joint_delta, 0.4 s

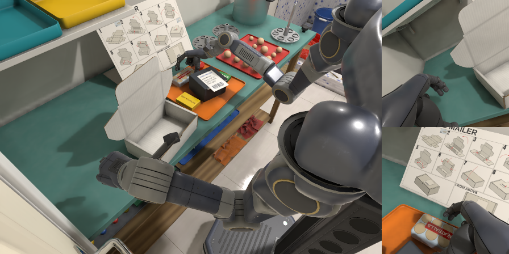R joints 46 31 -31 73 44 -58 -7, 604 -315 857, 18 38 -91, 98 -14 13, 75, tips 14 2 125, 23 92 126, 6 92 125, -10 40 66, -21 39 60. L joints -10 17 39 123 19 -99 -22, 442 263 972, 13 -15 -98, -99 3 -14, 62, tips 15 -8 124, 24 -85 125, 7 -85 125, -10 -41 66, -21 -39 59. Torso joints 605. Base. Camera 149 462 1544, 31 -57 -76, -87 -50 2

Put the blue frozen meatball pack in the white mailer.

R498494500491500512491496t501503500i500497500m500496500r500500500l500500499 L500500500500500500500499t500500500i500500500m500500500r500500500l500500500 B500500500
